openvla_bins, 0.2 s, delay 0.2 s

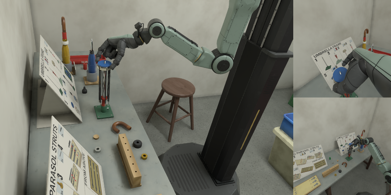R -179 -154 1065, -50 86 -10, -78 -41 47, 48, tips 20 10 149, 19 101 150, 8 53 81, -13 49 72. Base. Camera 757, 12 -82 -55

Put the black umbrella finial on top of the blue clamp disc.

129 123 128 130 129 127 107 128 128 128 128 128 128 128 128 129 128 128 128 128 128 128
